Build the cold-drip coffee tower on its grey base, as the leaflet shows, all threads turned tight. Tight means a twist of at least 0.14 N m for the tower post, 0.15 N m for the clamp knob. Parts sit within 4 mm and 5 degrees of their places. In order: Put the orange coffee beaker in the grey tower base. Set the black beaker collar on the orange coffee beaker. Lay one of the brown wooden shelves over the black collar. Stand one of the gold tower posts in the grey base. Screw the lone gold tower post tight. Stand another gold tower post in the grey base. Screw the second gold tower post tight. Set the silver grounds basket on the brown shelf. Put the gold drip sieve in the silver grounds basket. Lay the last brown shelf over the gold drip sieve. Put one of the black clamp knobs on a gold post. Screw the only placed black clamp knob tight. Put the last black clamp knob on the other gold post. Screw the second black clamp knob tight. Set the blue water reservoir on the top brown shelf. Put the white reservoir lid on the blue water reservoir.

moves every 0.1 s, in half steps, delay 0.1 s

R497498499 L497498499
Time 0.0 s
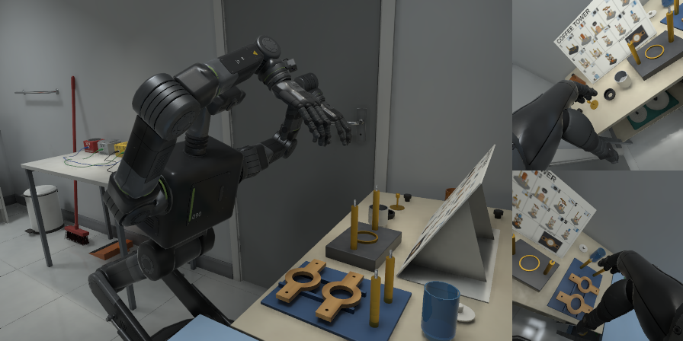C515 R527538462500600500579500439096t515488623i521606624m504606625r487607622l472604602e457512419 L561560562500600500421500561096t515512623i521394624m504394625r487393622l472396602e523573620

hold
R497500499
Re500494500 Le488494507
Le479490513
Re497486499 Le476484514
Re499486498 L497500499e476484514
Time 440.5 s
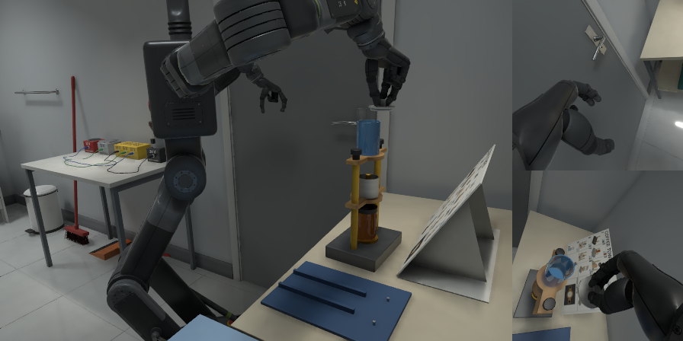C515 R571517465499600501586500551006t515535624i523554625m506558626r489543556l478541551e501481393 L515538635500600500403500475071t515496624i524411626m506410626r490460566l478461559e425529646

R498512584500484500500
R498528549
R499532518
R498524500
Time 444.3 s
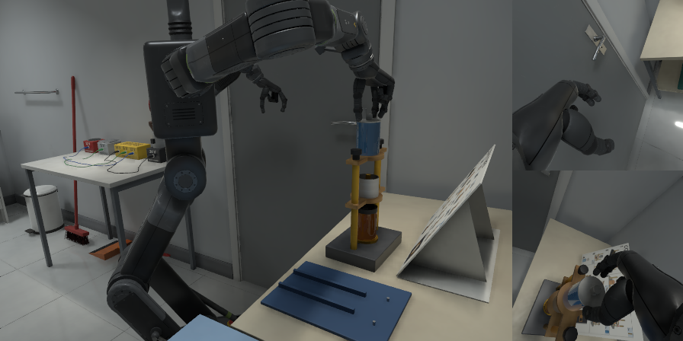C515 R570529482499600501580500560061t515509624i524582625m507587624r490541562l479539556e511481399 L515538635500600500403500475071t515496624i524411626m506410626r490460566l478461559e425530646

Rt500501500r500500502l500500502
R500492500r500500502
R500480500
R495466507
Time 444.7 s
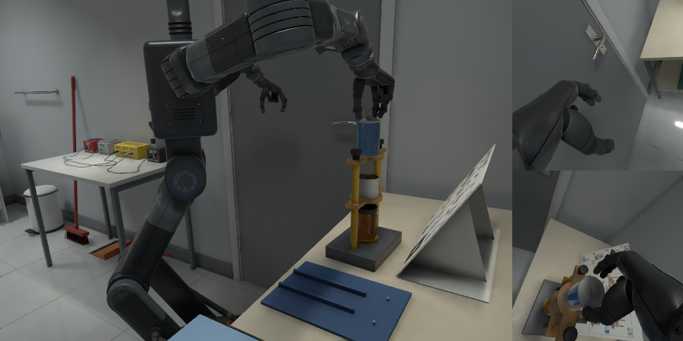C515 R570528482499600501580500560060t515509624i524584625m507585625r490541565l478539559e511481399 L515538635500600500403500475071t515496624i524411626m506410626r490460566l478461559e425530646

R483460519e501474508
R468462538
R453466557
R443466570
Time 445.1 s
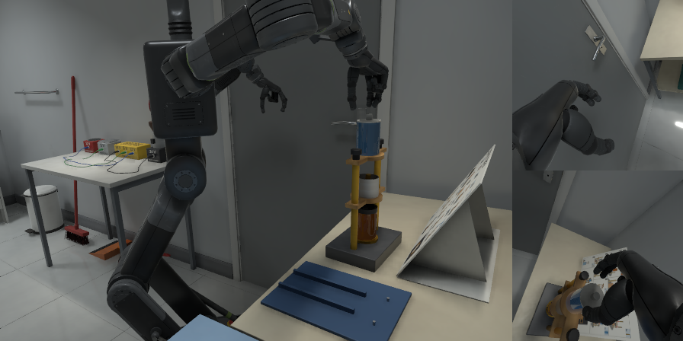C515 R566521486499600501580500560060t515510624i524584625m507585625r490541566l478539559e511477401 L515538635500600500403500475071t515496624i524411626m506410626r490460566l478461559e425529646

R439466575
R441470571
R447474561
R460478549e516464534
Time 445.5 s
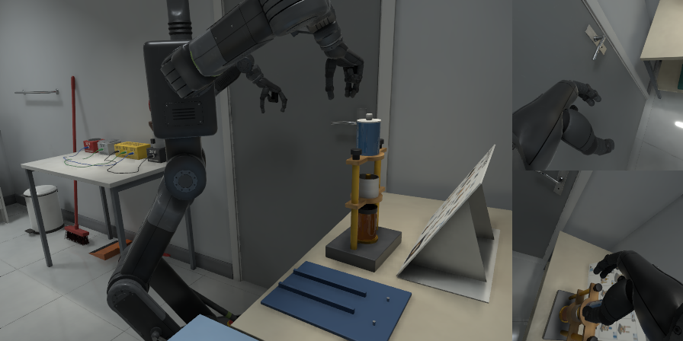C515 R556516499499600500580500560060t515510624i524584625m507585625r490541566l478539559e516471407 L515538635500600500403500475071t515496624i524411626m506410626r490460566l478461559e425529646

R471484535
R483490519
R491496508
hold
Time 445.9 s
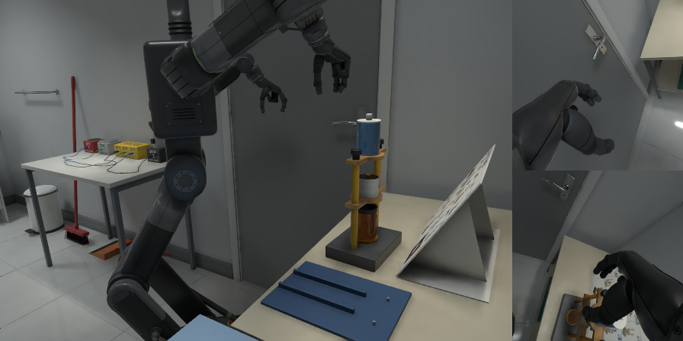C515 R549512507499600500580500560060t515510624i524584625m507585625r490541566l478539559e518465413 L515538636500600500403500475071t515496624i524411626m506410626r490460566l478461559e425529646

hold
hold
hold
hold
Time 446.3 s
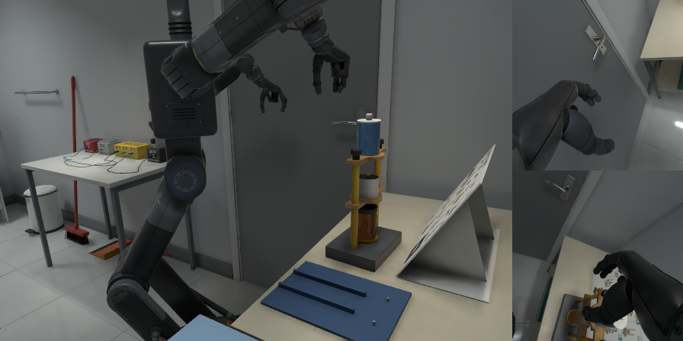C515 R549512507499600500580500560060t515510624i524584625m507585625r490541566l478539559e518465413 L515538635500600500403500475071t515496624i524411626m506410626r490460566l478461559e425529646

hold
hold
hold
hold
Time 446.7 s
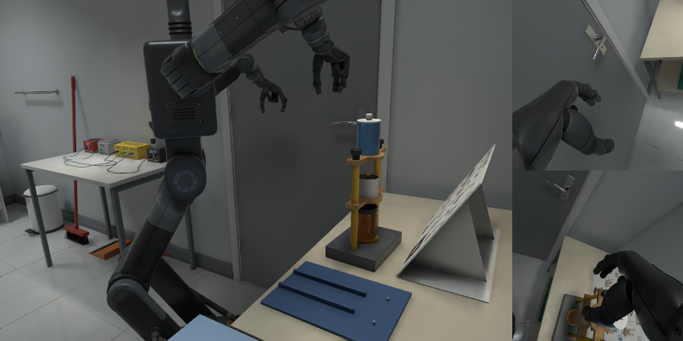C515 R549512507499600500580500560060t515510624i524584625m507585625r490541566l478539559e518465413 L515538635500600500403500475071t515496624i524411626m506410626r490460566l478461559e425529646

done
